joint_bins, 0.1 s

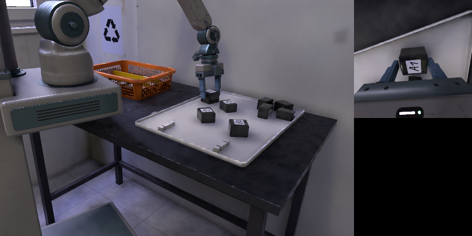R joints -11 50 -17 100 7 31 81, 584 -51 39, 0 -16 -99, 100 4 0, 68. Torso joints 522. Base. Camera -158 -853 379, 54 75 -38, 82 -58 3

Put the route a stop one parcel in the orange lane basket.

132 127 131 128 131 128 124 157 128 128 128 128
